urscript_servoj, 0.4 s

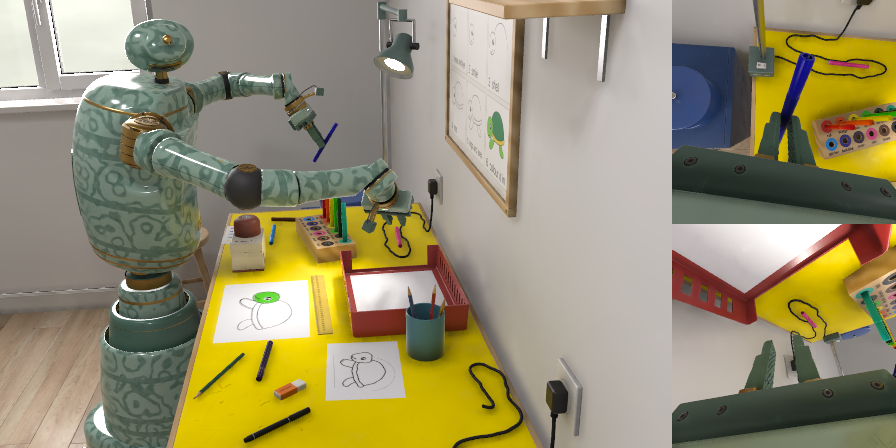R joints 87 43 -79 66 134 -67 142, 669 -221 160, 28 64 -71, -92 40 0, 23. L joints 100 74 -83 128 95 -85 70, 508 298 235, 52 -10 -85, -20 -98 -1, 11. Torso joints 250. Base. Camera 460 -1881 769, 3 94 -35, 100 -5 -4
servoj([1.5124, 0.7547, -1.3707, 1.1466, 2.3395, -1.1676, 2.4718]) # right
rq_move(201) # right
servoj([1.7377, 1.2910, -1.4465, 2.2295, 1.6537, -1.4761, 1.2169]) # left
rq_move(229) # left
set_torso([0.250])
set_base([0.000, 0.000, 0.0000])

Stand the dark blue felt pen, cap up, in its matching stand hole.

servoj([1.5127, 0.7567, -1.3710, 1.1505, 2.3382, -1.1661, 2.4733]) # right
servoj([1.7379, 1.2922, -1.4468, 2.2308, 1.6549, -1.4771, 1.2175]) # left
rq_move(254) # left
set_base([-0.001, -0.007, 0.0513])
